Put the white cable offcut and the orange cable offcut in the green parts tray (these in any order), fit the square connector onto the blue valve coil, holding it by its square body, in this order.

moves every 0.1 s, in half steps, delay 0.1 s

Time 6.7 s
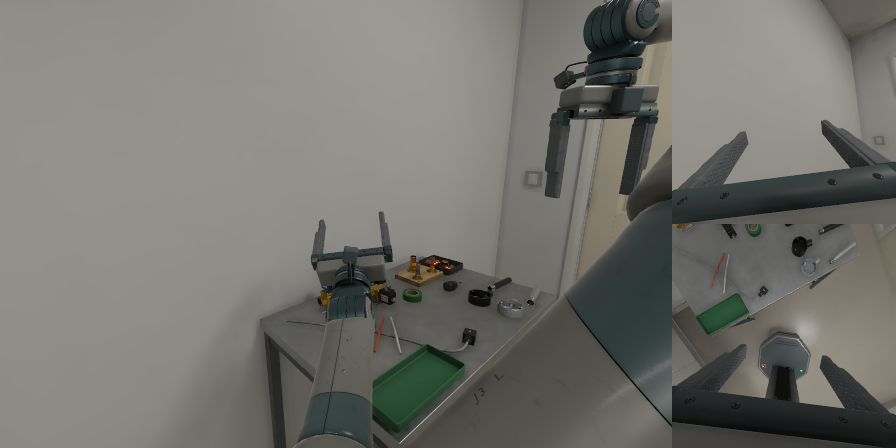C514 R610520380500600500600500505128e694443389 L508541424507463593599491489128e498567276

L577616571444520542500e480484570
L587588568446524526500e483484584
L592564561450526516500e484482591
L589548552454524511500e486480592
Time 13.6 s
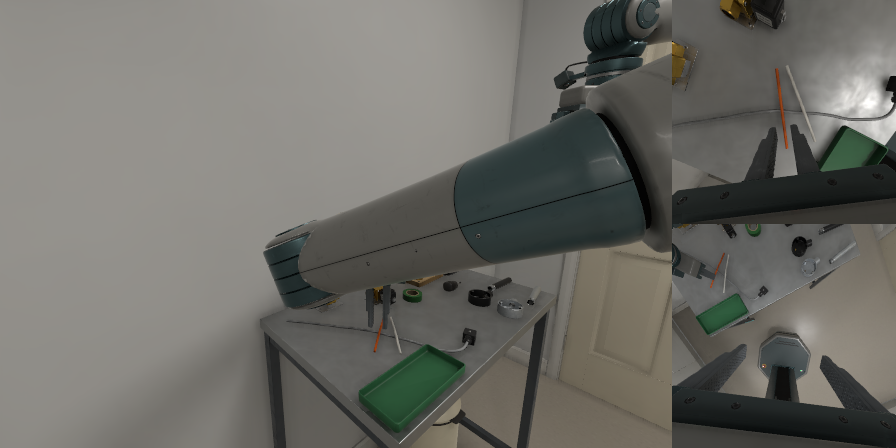C514 R610520380500600500600500505128e694443389 L523608419500600500596500473024e490534341

L503532499
hold
hold
L503500497
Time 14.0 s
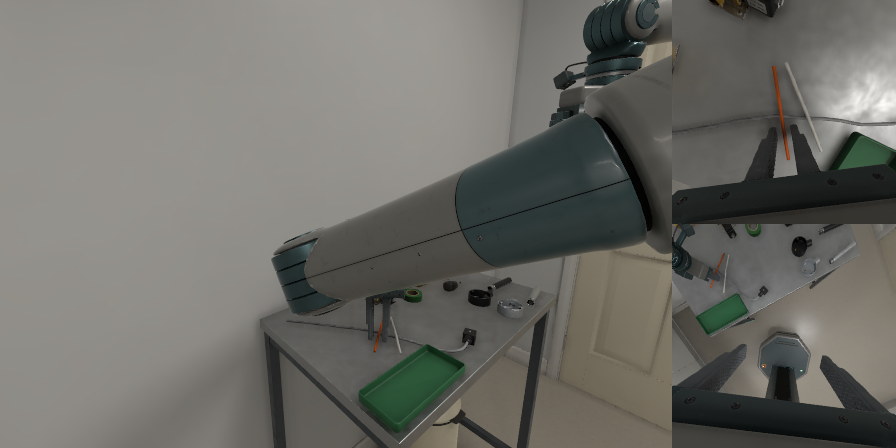C514 R610520380500600500600500505128e694443389 L523615420500600499596500471024e492536341

L503498497502500501476
hold
hold
hold
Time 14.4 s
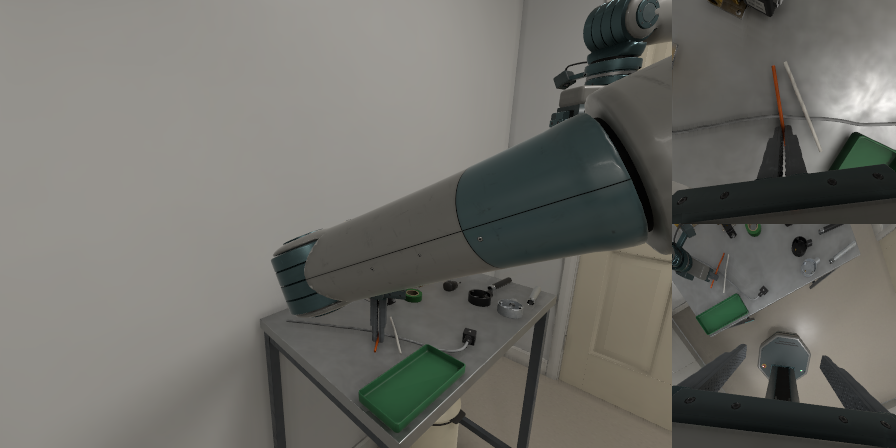C514 R610520380500600500600500505128e694443389 L523616420500600500596500471005e492536341

hold
hold
L502460496
L502426490500502500500
L508412471500510500500
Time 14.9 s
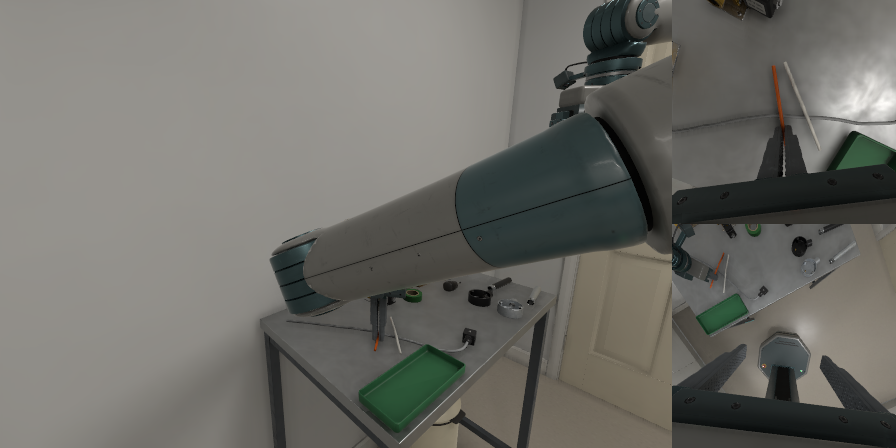C514 R610520380500600500600500505128e694443389 L523613419500600500596500471005e492536341

L513430443498520499500
L520458415498530499500
L524480393498536499500
L528494380498542499500
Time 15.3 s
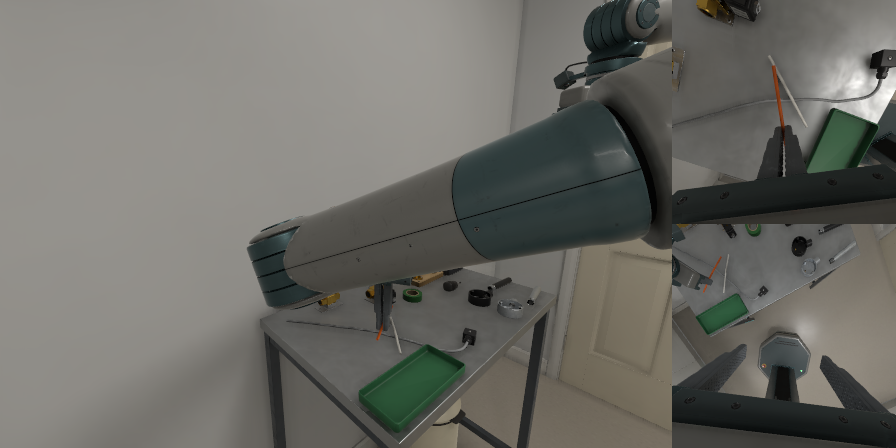C514 R610520380500600500600500505128e694443389 L525602410500600501592501460005e486531336

L528500375498542499500
L528502373498544499500
L528502373498544499500
L528502373498544499500
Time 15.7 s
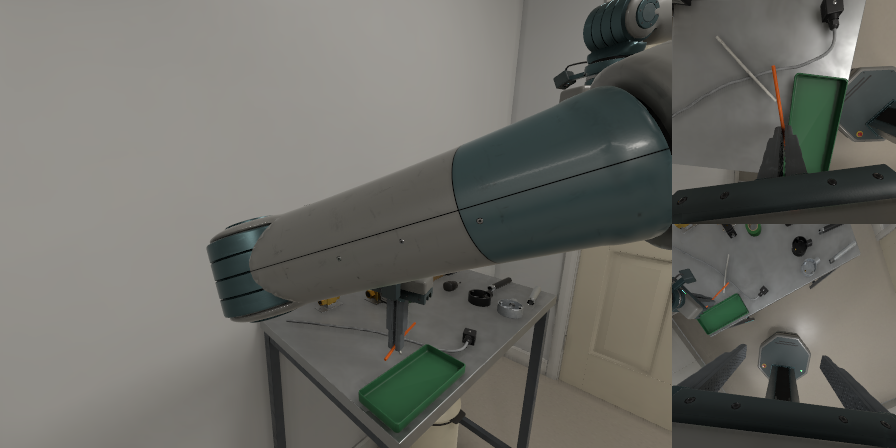C514 R610520380500600500600500505128e694443389 L530602390500600501579501439005e479528324

L528500380498542499500
L520500413498530499500
hold
hold
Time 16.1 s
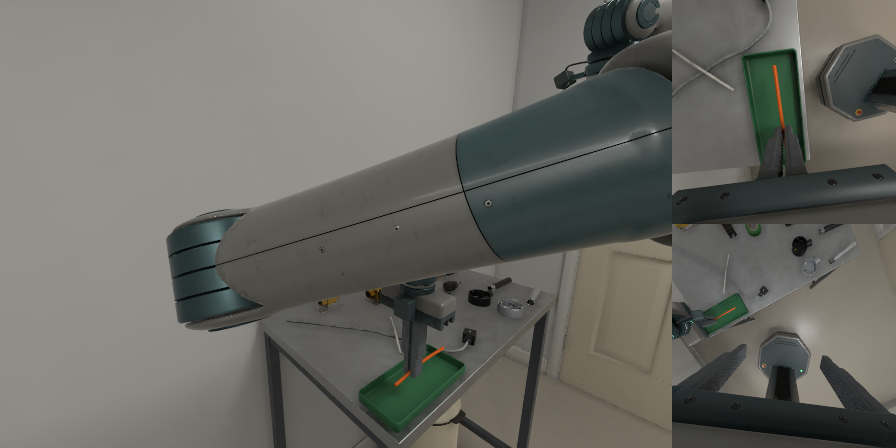C514 R610520380500600500600500505128e694443389 L534603373500600501564501424005e474524314

hold
hold
hold
R502498496 L502518496
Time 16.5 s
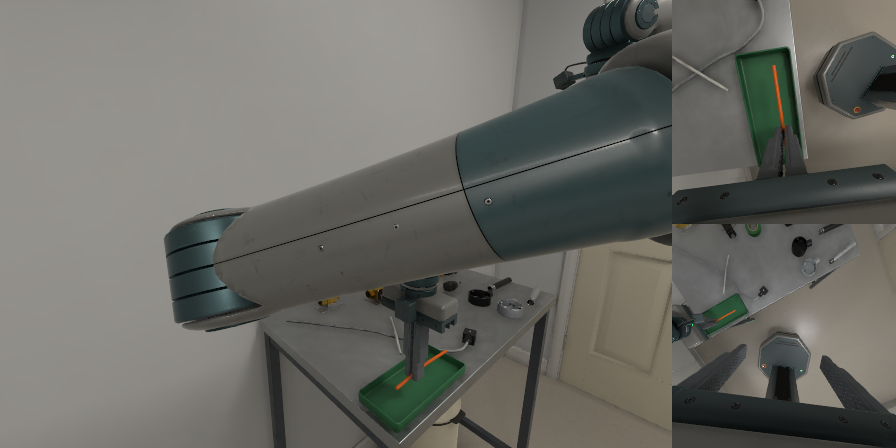C514 R610520380500600500600500505128e694443389 L534603372500600500563500423005e473524314

L502538496
L502556496e507518503
L503558497
L503544497
